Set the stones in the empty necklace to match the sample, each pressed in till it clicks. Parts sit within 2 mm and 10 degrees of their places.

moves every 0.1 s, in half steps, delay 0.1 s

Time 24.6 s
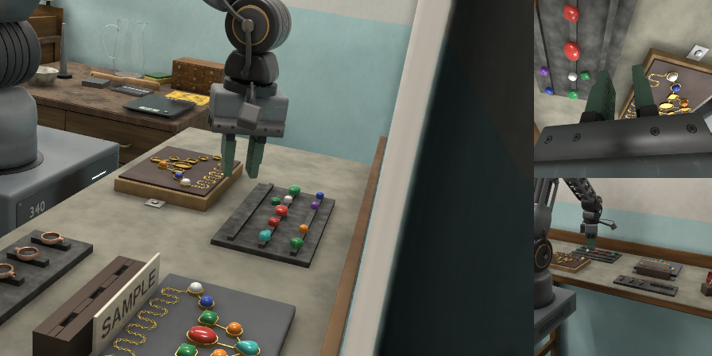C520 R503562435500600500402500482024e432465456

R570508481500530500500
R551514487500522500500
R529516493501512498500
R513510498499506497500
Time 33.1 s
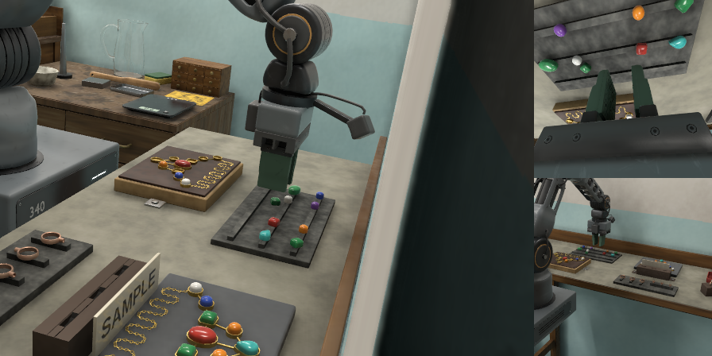C520 R515562427500600500473500404022e444472451

R535512469
R521514482
R509508491
hold
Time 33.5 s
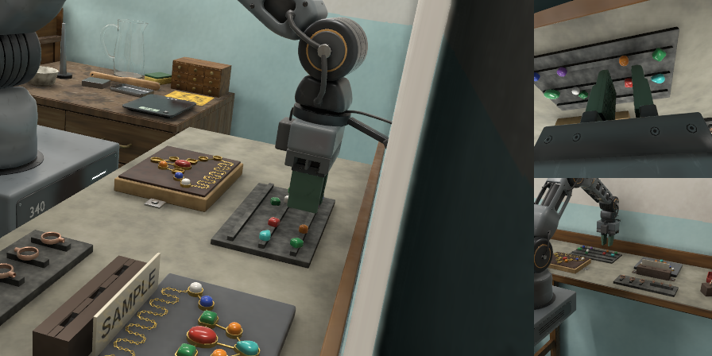C520 R523564420500600500473500404022e451479446

hold
hold
R500522500500500500495
R500540500
R500538500
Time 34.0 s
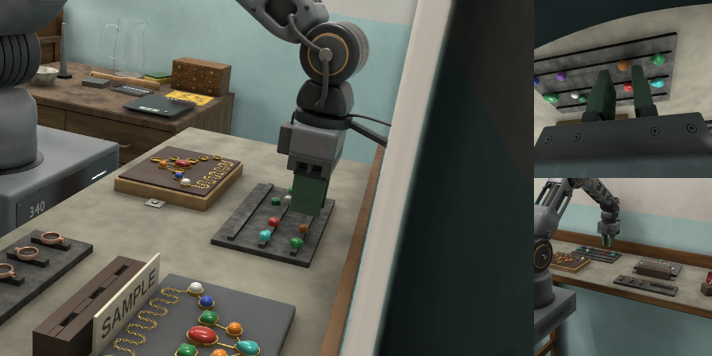C520 R524566420500600500473500404022e452480446

R500522500
R500510500
R500504500
hold
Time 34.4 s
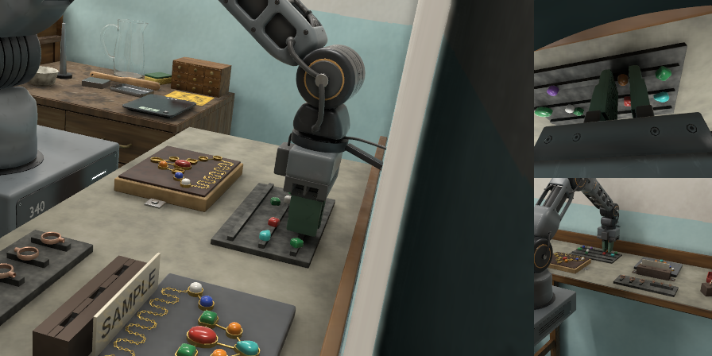C520 R524572420500600500473500404017e454481445

hold
hold
hold
R500500500500500500483
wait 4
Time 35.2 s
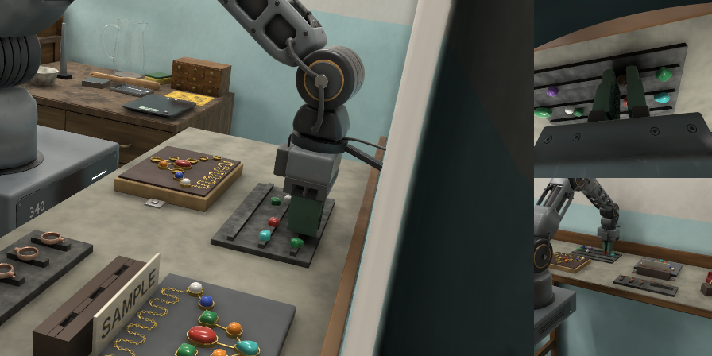C520 R524572420500600500473500404011e454481445

hold
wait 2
R500484500
R496470503500498500500
R481460519500490500500
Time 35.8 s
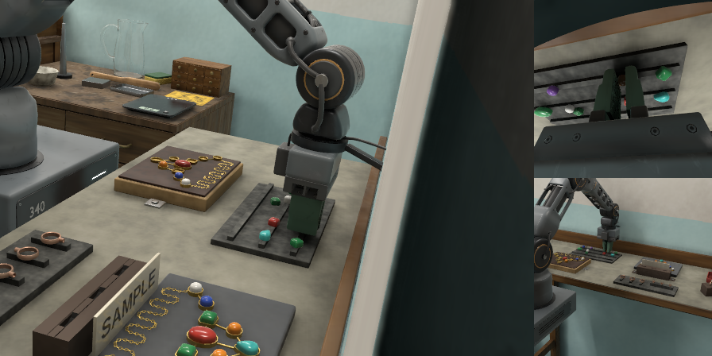C520 R524571420500600500473500404010e453481446

R461458538500484500500
R439466558500480500500
R425480571502478501500
R419490574502476501500
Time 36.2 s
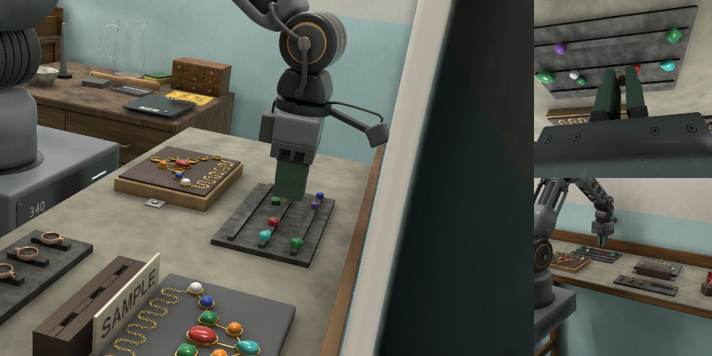C520 R516563427501600499483500401010e444473451

R419496574502476501500
R418498576500476500500
R420500577499476502500
R418502576501476503500
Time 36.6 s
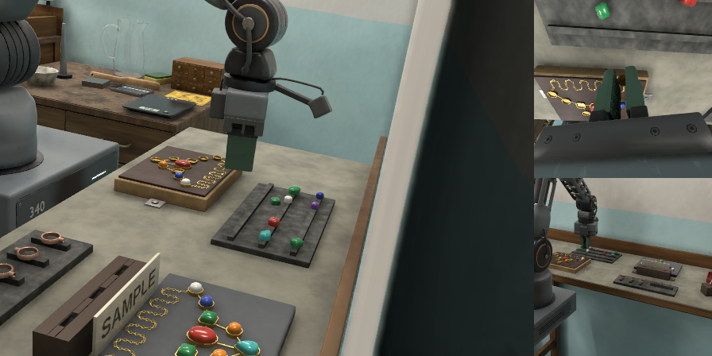C520 R498561443501600500501500400010e429464459

R420504575502476501500
R427506567502478501500
R436510559502482501500
R457514541502488501500
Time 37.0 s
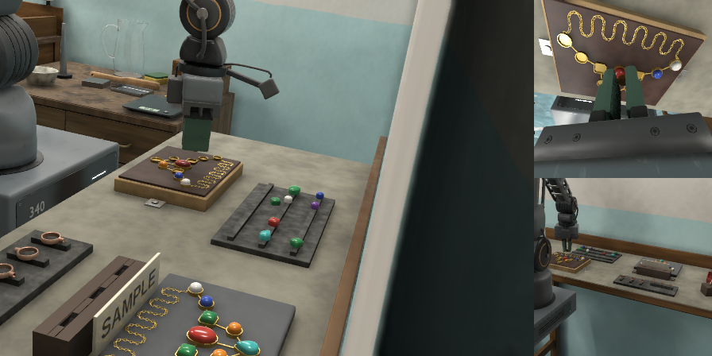C520 R481562459500600500519500402010e414460464

R475514525500492500500
R489508512
hold
R500500500
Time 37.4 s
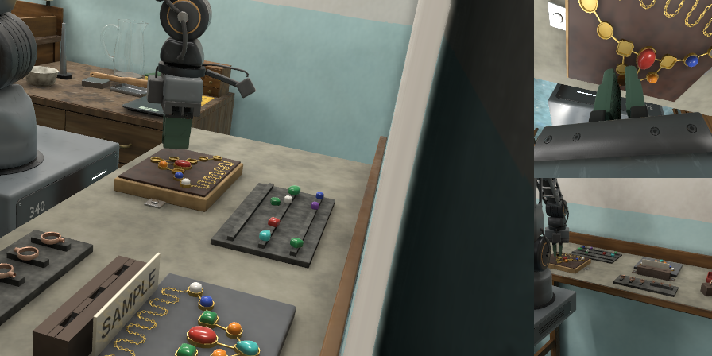C520 R475565466500600500525500403010e410459465

hold
R500502500
R500514500
R503526499
R503526499
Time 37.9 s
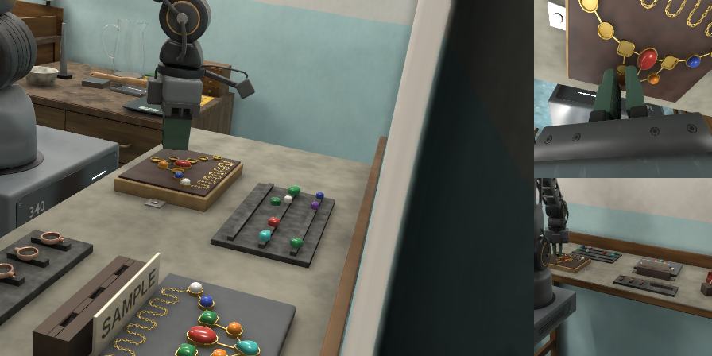C520 R475566466500600500525500403010e411460465

R500520500
R500520500500500500500
R500528500
R500526500
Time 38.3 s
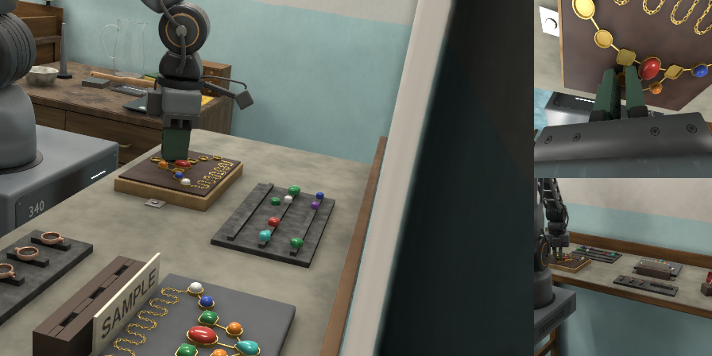C520 R475570466500600500525500403010e415460465

R500524500
R500514500
R500504500
R500502500
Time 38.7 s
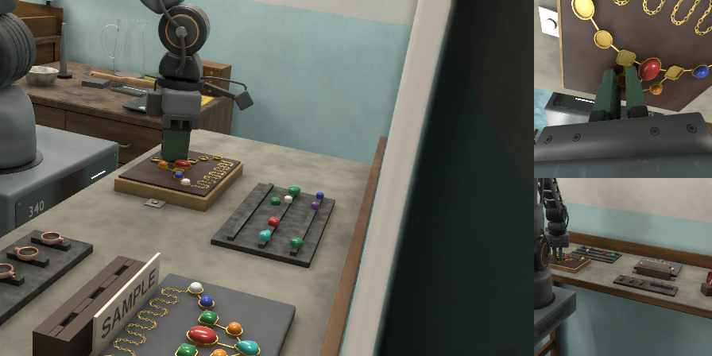C520 R475570466501600500525500403010e414460465

hold
hold
R500500500500500500510
R500500500500500500506
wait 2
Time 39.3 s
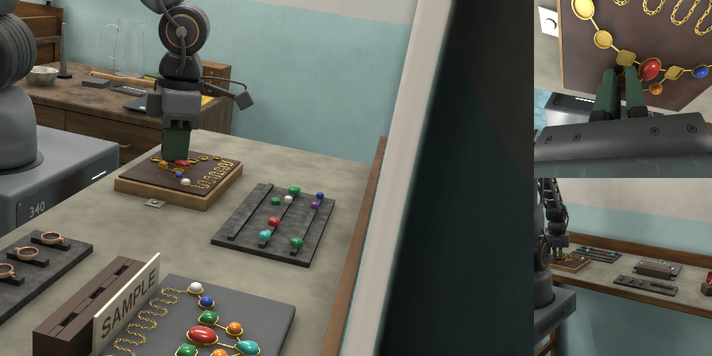C520 R475570466501600500525500403010e414460465

hold
R501498498
R501496498
R500494500
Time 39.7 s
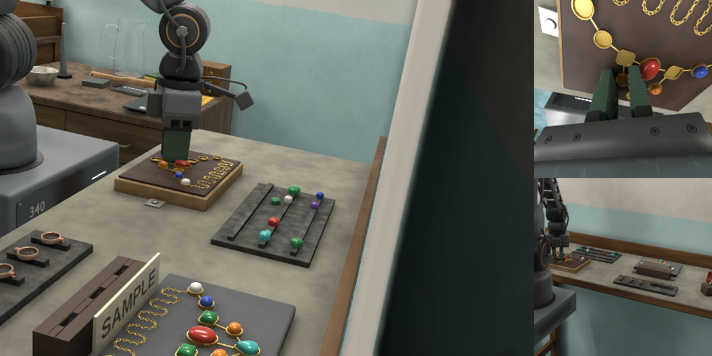C520 R475569465500600500525500403016e414460465

R500488500
R504482497
R517474482502496501500
R534470462502492501500
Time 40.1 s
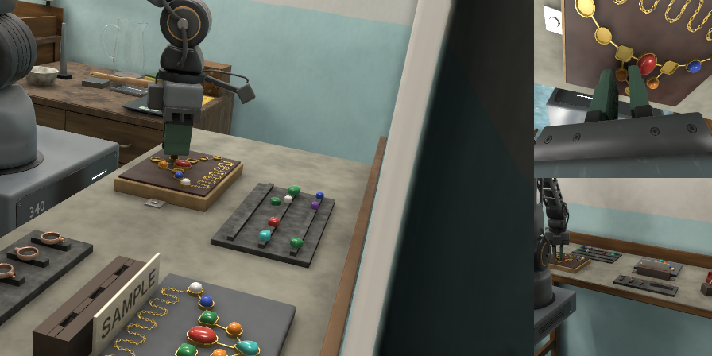C520 R475566465500600500525500403016e412460465

R550478441500490500500
R560488428499488502500
R565494422500486500500
R567496423498486499500
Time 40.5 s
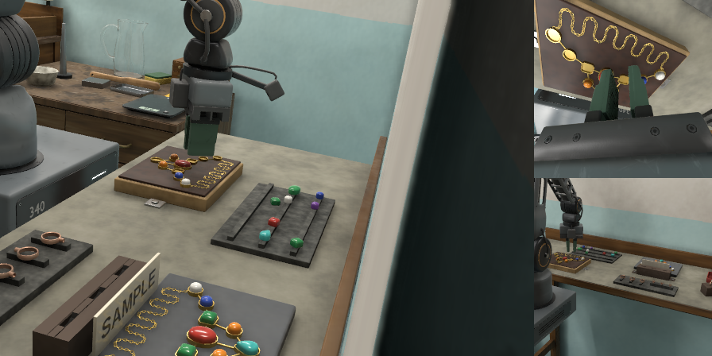C520 R487562452499600501533501406016e418461462

R567498423498486499500
R568500421500486500500
R566502420500488500500
R568502421498488499500
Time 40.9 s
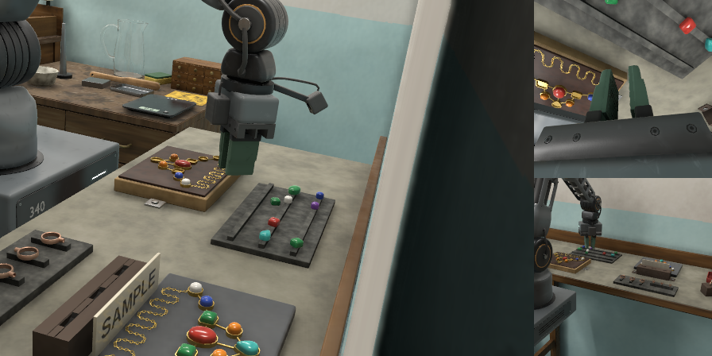C520 R501561434499600501543501410016e431465456

R568502421498486499500
R566504424498486499500
R558508431498488499500
R549510443501490498500
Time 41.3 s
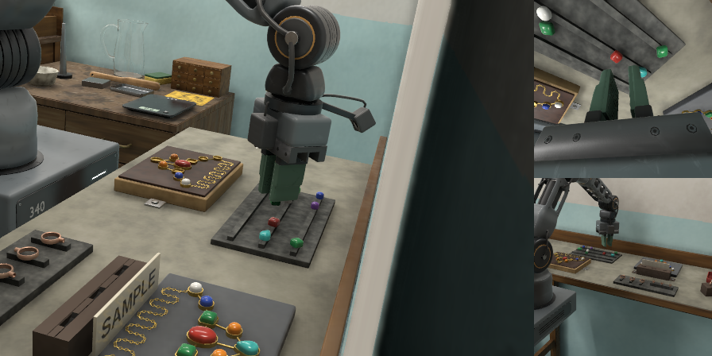C520 R515562418499600500552500414016e444473448

R535512460501494498500
R520514477498496499500
R507510490
hold
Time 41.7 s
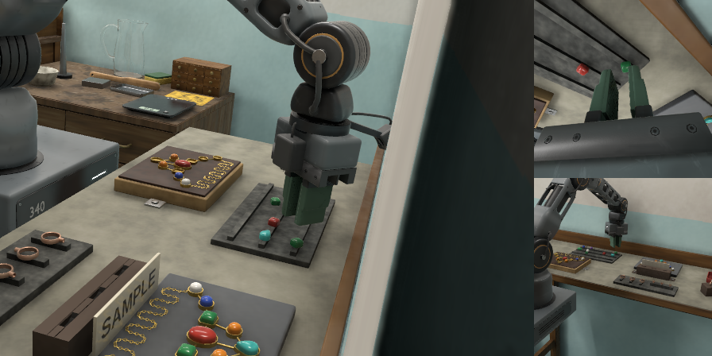C520 R522565410500600500556500417016e451480442

hold
hold
R502520501500500500503
R503540499
R503538499
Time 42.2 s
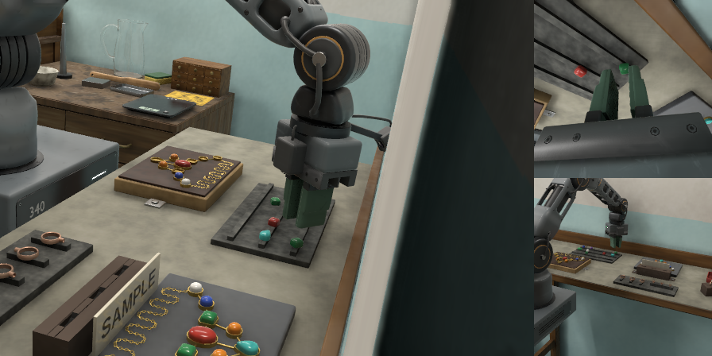C520 R522566410500600500556500417016e452481442

R502522501
R499510502
hold
hold
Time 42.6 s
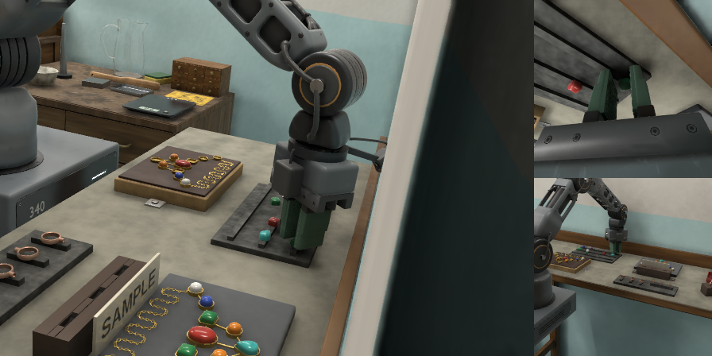C520 R522572410500600500556500417019e454483441

hold
hold
hold
R500500500500500500481
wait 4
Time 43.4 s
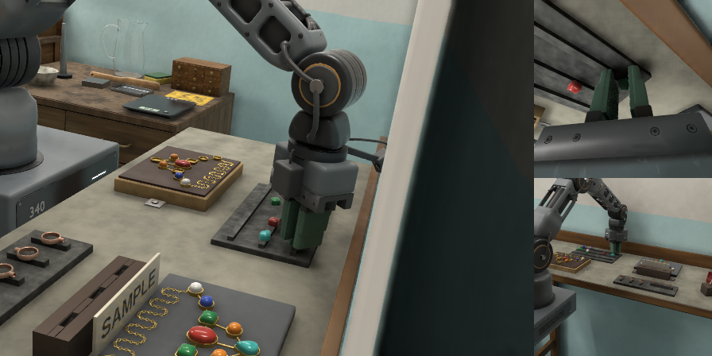C520 R522572410500600500556500417013e454483441

hold
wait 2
R500488500
R499474502500498500500
R489462517500490500500
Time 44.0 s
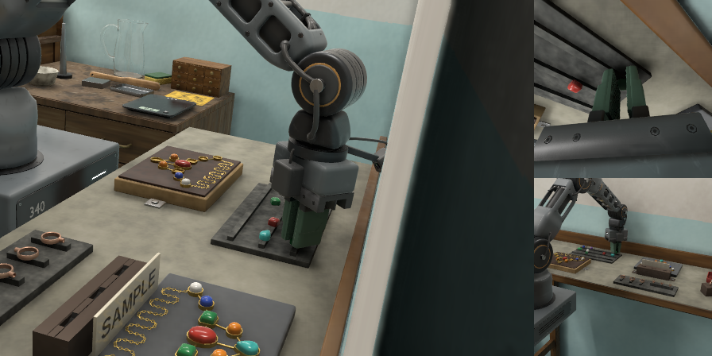C520 R522571410500600500556500417012e453483441

R475460534500484500500
R461466556500478500500
R450476571502474501500
R443486580502472501500
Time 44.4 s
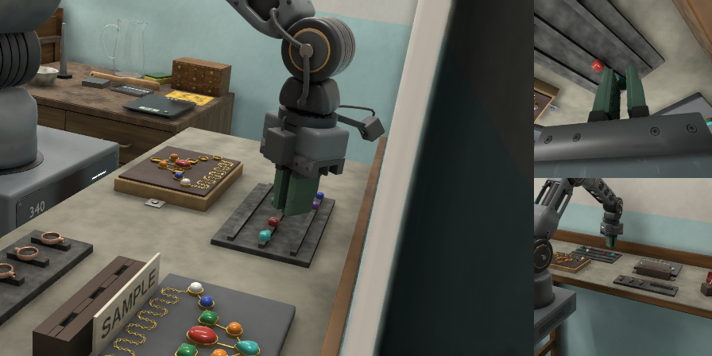C520 R517563417500600500564499424012e447476446

R442494582500470500500
R441498584500470500500
R441500584502472501500
R442500582502472501500
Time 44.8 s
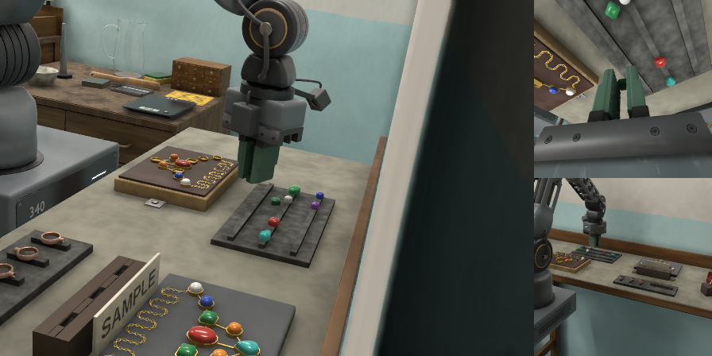C520 R505562435501600499580499440012e435467455

R443500580502472501500
R442502582501472503500
R444504581500472500500
R450506571500474500500
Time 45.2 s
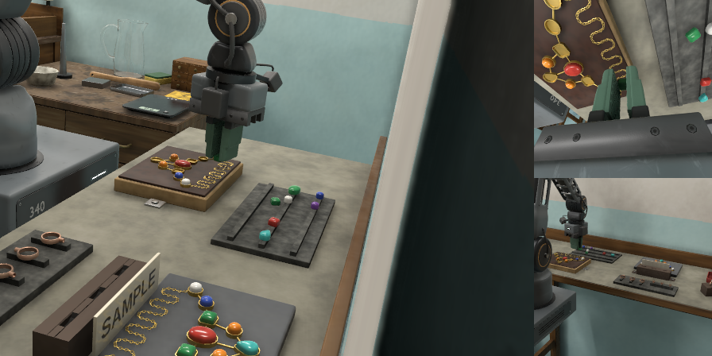C520 R492562453500600500591500458012e424462462

R460508558502478501500
R471512541502486501500
R484512525502492501500
R493508512
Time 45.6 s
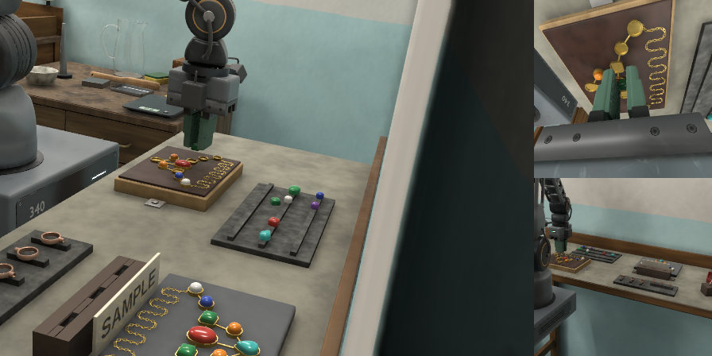C520 R483564466500600500596500473012e417460465

hold
hold
hold
R501512498
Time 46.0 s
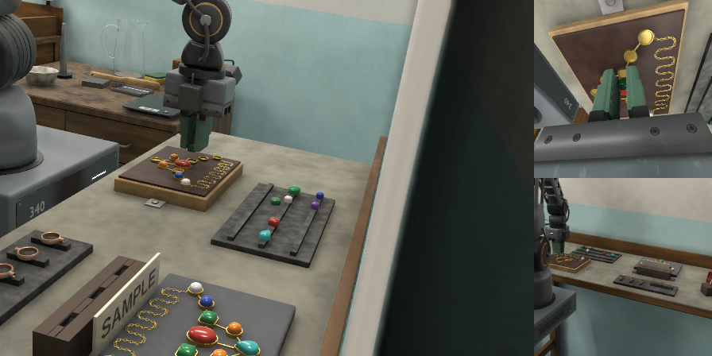C520 R482565467500600500597500474012e417460465

R502526496
R502528496
R501520498
R500520500
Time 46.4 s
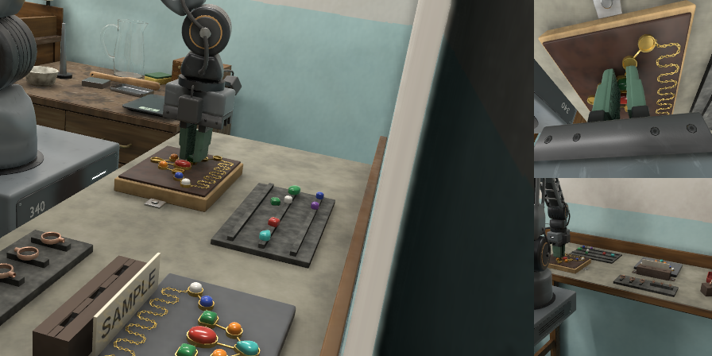C520 R482569467500600501597500474012e420461465

R500528500
hold
hold
R501514498
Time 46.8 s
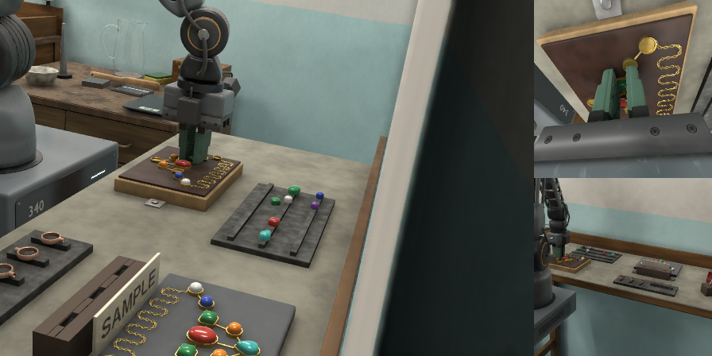C520 R482570467501600500597499474012e421461465

R501504498
R501502498
hold
R500502500
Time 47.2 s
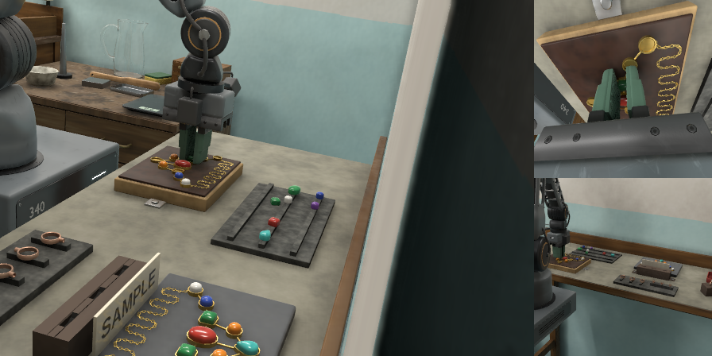C520 R482570467500600500597500474012e420461465

hold
R500502500500500500510
R500500500500500500505
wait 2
R503500499
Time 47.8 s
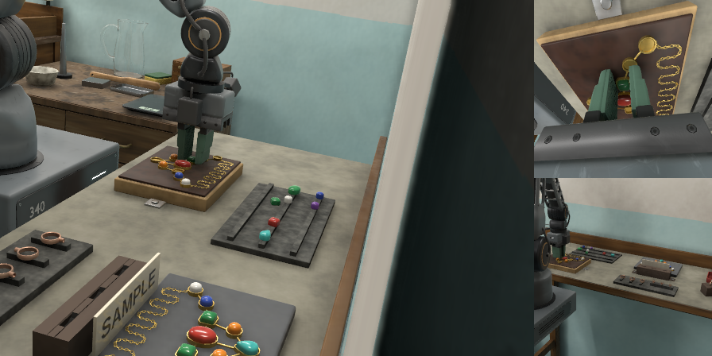C520 R482570467500600500597500474021e421461465

hold
R500498500
R500488500
R501480498
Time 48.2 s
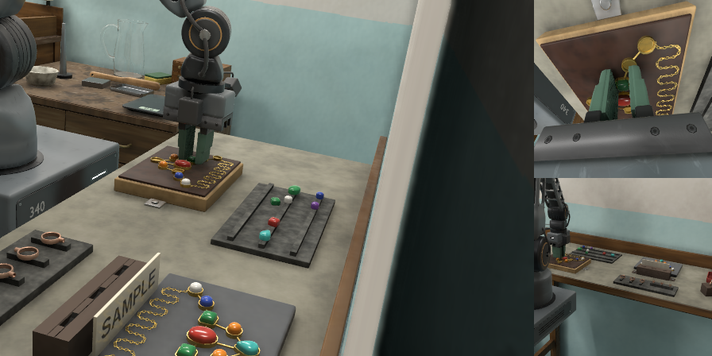C520 R482569467500600500597500474017e421461465

R511486497
R521498495
R516510495
R505516498
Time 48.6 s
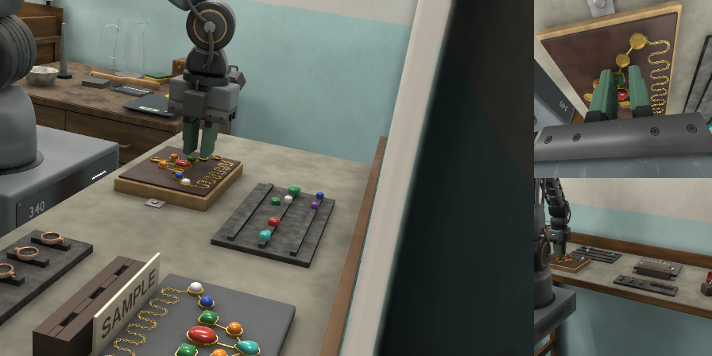C520 R485567466500600500597500474017e420461465

R500522500
R500530500
R500532500
R499530502
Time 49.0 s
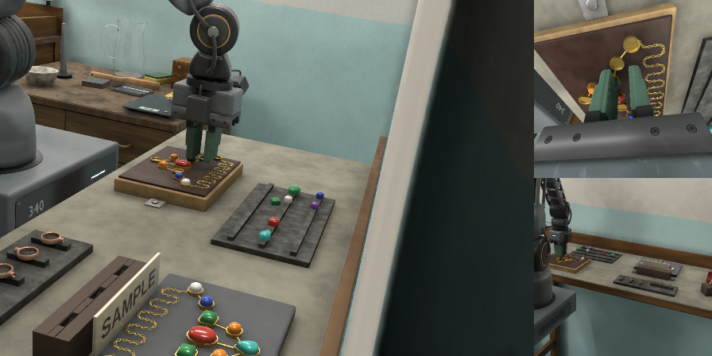C520 R486568466500600500597500474017e423462465

R499512502
R499496502
R500492500
hold
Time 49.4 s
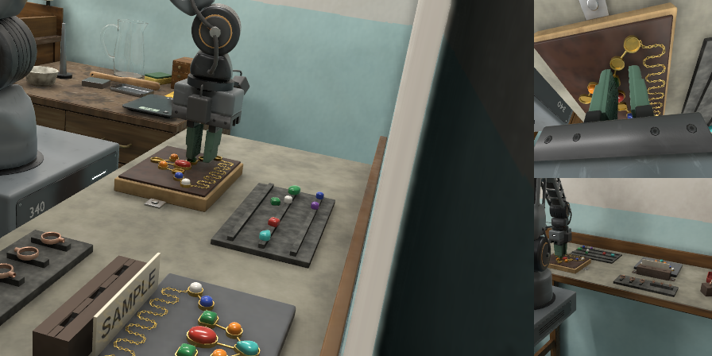C520 R486568466499600500597501474017e422462465

R500498500
hold
R500496500
R505488498
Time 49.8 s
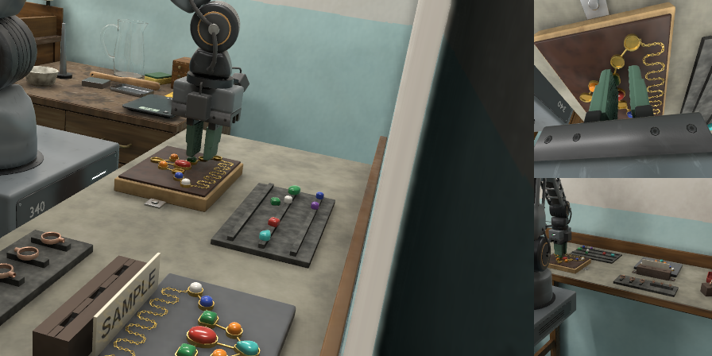C520 R485567466500600500597500474017e421461465

R513482498
R532480492
R553482486
R573486478
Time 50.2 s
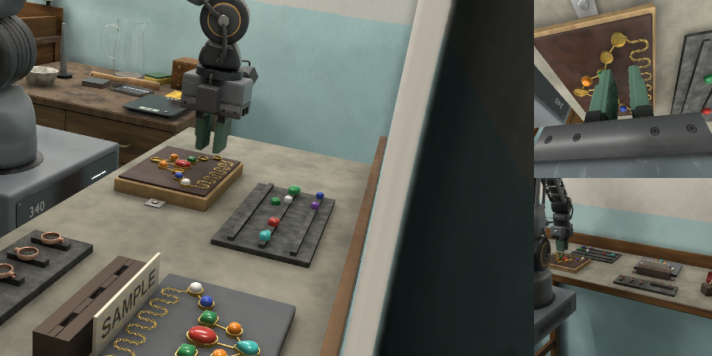C520 R490563465500600500597500474017e422461465

R587492474
R594496474
R594500474498502499500
R594502474
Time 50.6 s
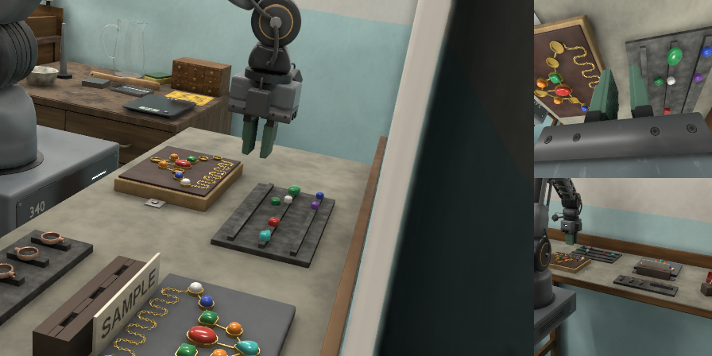C520 R509561460500600500597501474017e435466463

R590504476
R580508478
R567510482
R545512488
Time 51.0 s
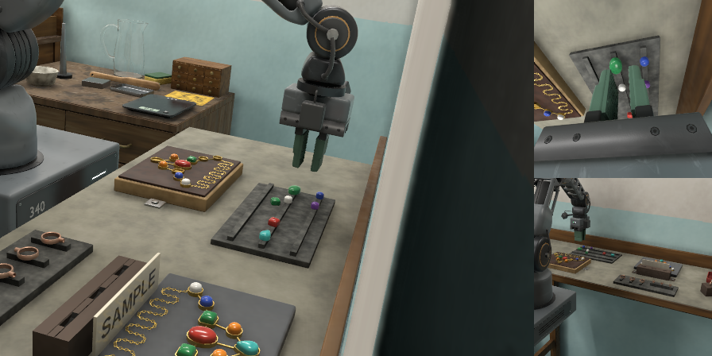C520 R528563454500600500596500473017e450475461

R526514494
R511508497
hold
R500500500
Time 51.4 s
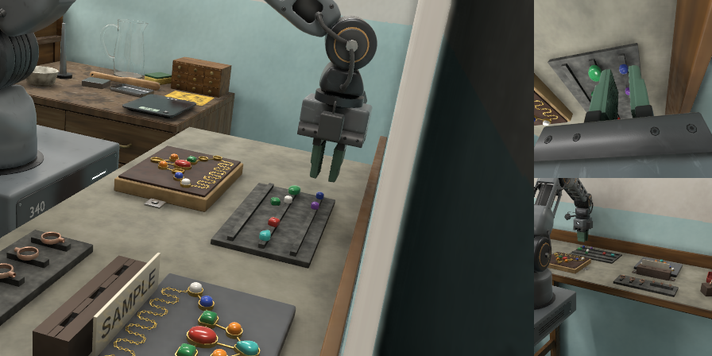C520 R533565453500600500596500473017e456480460

hold
R500504500
R499520502
R499538502
R499536502
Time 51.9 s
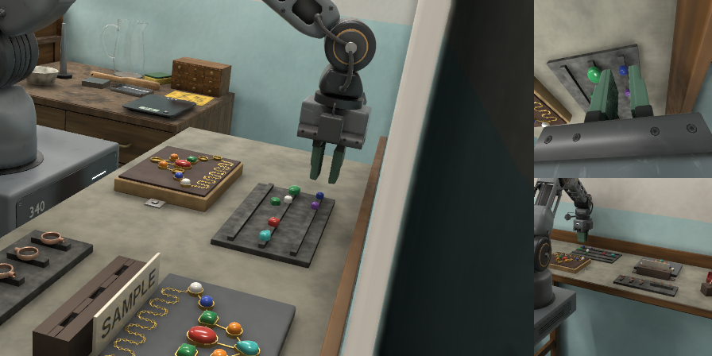C520 R533567453500600500596500473017e456480460

R500524500
R500510500
hold
hold
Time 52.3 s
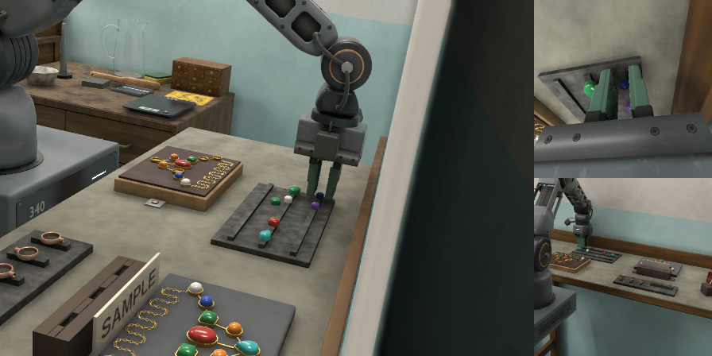C520 R533572453500600500596500473017e458482460

R500500500500500500483
hold
hold
hold
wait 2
